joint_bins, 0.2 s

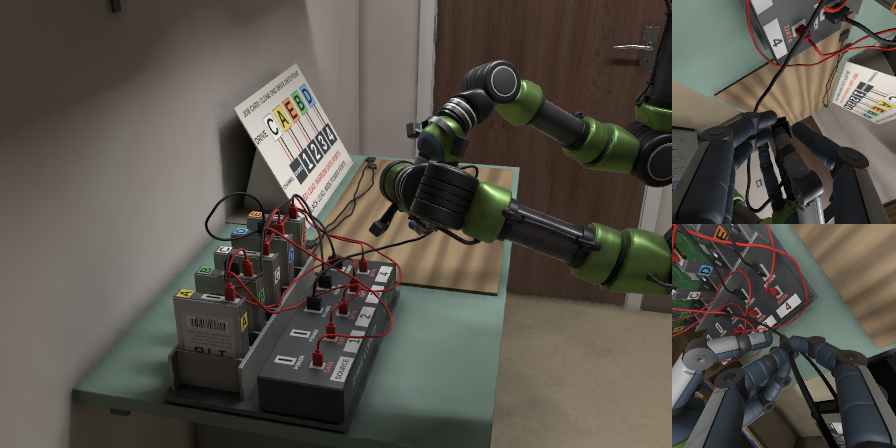R joints -25 -1 122 27 -64 150, 485 41 197, 26 28 -93, -52 -77 -37, 12, tips 0 -1 142, 12 13 144, -12 42 147. L joints 5 -5 114 66 -64 156, 496 59 195, 8 -75 -66, 83 -32 46, 18, tips 0 17 146, 12 -16 146, -12 -19 148. Torso joints 719. Base. Camera 318 1142 690, 24 -87 -43, -96 -26 -2

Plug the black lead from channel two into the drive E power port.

128 128 128 128 128 128 0 128 128 128 128 128 128 128 128 128 134 129 126 131 123 125 62 128 133 128 128 123 128 128 123 127 128 128 128 128
